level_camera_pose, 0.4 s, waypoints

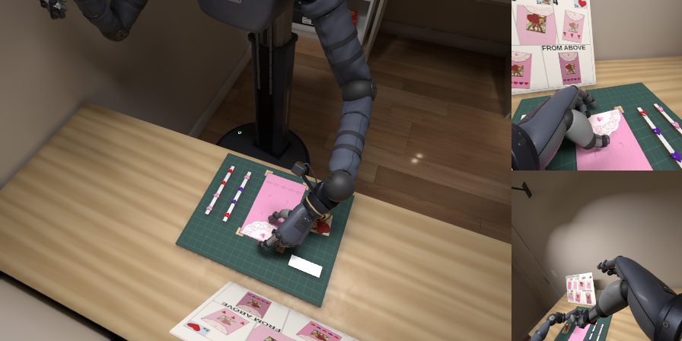R -351 325 634, 81 35 -47, -39 -28 -88, 96, tips 15 -12 123, 21 106 124, 4 106 125, -13 107 122, -28 104 102. L -1 775 312, -61 76 20, 37 5 93, 42, tips 13 -7 124, 15 -85 125, 6 -44 75, -10 -40 66, -21 -39 60. Camera 813, -3 84 54, 100 4 0
R412581409581535453461472412096t500500500i500500500m500500500r500500500l500500500 L500694328439576520537505593042t500500500i500500500m500500500r500500500l500500500

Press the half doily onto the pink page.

R412581408 L496694321436576514536514592041t501498500
